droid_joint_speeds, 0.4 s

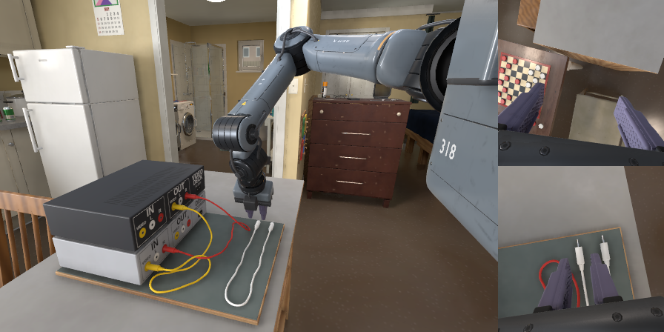R joints 106 42 -137 118 -80 -15 73, 379 -383 68, 1 -47 -88, -100 -1 0, 27. L joints 146 -4 127 94 71 38 -74, 511 403 404, 25 -23 -94, -97 -7 -24, 94. Torso joints 582. Base. Camera 228 250 428, 25 -91 -32, -96 -27 0

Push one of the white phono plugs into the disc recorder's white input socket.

[-0.05, 0.01, -0.01, -0.07, 0.04, -0.02, -0.04, 0.71, 0.00, 0.00, 0.00, 0.00, 0.00, 0.00, 0.00, 0.00, 0.000, 0.000, 0.000, 0.000]
